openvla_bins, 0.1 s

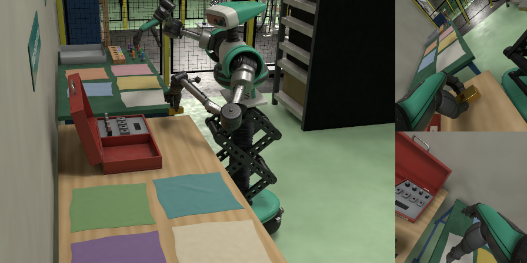R -252 -436 2359, -2 91 41, -98 6 -19, 96, tips 15 -12 123, 21 106 124, 4 106 125, -13 107 122, -28 104 102. L -114 -119 2379, -2 91 42, 37 40 -84, 20, tips 15 -29 124, 24 -64 125, 6 -64 125, -10 -41 57, -22 -41 51. Base. Camera 951, 2 -91 -41

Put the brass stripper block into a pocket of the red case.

128 128 128 128 128 128 255 128 128 128 128 128 128 128 128 128 128 128 128 128 128 128 124 126 123 129 118 124 14 128 128 128 128 128 128 128 128 128 128 128 128 128 128 128 128 128 128
